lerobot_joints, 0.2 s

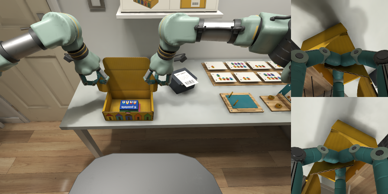R joints 105 24 -100 97 121 -86 -76, 539 -42 153, 18 16 -97, -98 11 -16, 1, tips 0 -7 130, 6 1 130, -9 7 131. L joints 91 44 -79 102 123 -106 -81, 539 192 154, 18 -16 -97, 98 13 16, 1, tips 0 8 130, 6 -1 130, -8 -7 131. Torso joints 276. Base. Head 0 47. Camera 106 1 531, 68 0 -74, 0 -100 0
{"right_j1.pos": 104.6, "right_j2.pos": 23.5, "right_j3.pos": -99.6, "right_j4.pos": 96.9, "right_j5.pos": 120.8, "right_j6.pos": -86.3, "right_j7.pos": -76.0, "right_grip.pos": 0, "right_thumb_x.pos": 0.0, "right_thumb_y.pos": -7.5, "right_thumb_z.pos": 129.9, "right_index_x.pos": 5.9, "right_index_y.pos": 1.4, "right_index_z.pos": 129.8, "right_middle_x.pos": -8.9, "right_middle_y.pos": 7.0, "right_middle_z.pos": 131.5, "left_j1.pos": 91.0, "left_j2.pos": 43.6, "left_j3.pos": -79.2, "left_j4.pos": 102.0, "left_j5.pos": 122.6, "left_j6.pos": -106.1, "left_j7.pos": -81.1, "left_grip.pos": 0, "left_thumb_x.pos": 0.0, "left_thumb_y.pos": 7.8, "left_thumb_z.pos": 129.7, "left_index_x.pos": 6.0, "left_index_y.pos": -1.1, "left_index_z.pos": 129.6, "left_middle_x.pos": -8.5, "left_middle_y.pos": -7.4, "left_middle_z.pos": 131.3, "t1.pos": 275.9, "forward.pos": 0.0, "left.pos": 0.0, "turn_left.pos": 0.0, "pan.pos": 0.0, "tilt.pos": 47.1}

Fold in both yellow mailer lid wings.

{"right_j1.pos": 106.9, "right_j2.pos": 22.5, "right_j3.pos": -102.6, "right_j4.pos": 100.4, "right_j5.pos": 116.4, "right_j6.pos": -80.5, "right_j7.pos": -54.7, "right_grip.pos": 8, "right_thumb_x.pos": 0.0, "right_thumb_y.pos": 7.2, "right_thumb_z.pos": 117.0, "right_index_x.pos": -14.3, "right_index_y.pos": -8.4, "right_index_z.pos": 108.4, "right_middle_x.pos": 14.4, "right_middle_y.pos": -9.3, "right_middle_z.pos": 106.8, "left_j1.pos": 92.1, "left_j2.pos": 44.1, "left_j3.pos": -81.4, "left_j4.pos": 106.4, "left_j5.pos": 118.4, "left_j6.pos": -100.7, "left_j7.pos": -61.5, "left_grip.pos": 8, "left_thumb_x.pos": 0.0, "left_thumb_y.pos": -7.1, "left_thumb_z.pos": 117.5, "left_index_x.pos": -14.3, "left_index_y.pos": 7.8, "left_index_z.pos": 108.6, "left_middle_x.pos": 15.3, "left_middle_y.pos": 9.1, "left_middle_z.pos": 105.1, "t1.pos": 275.9, "forward.pos": 0.0, "left.pos": 0.1, "turn_left.pos": 0.0, "pan.pos": -0.1, "tilt.pos": 47.1}
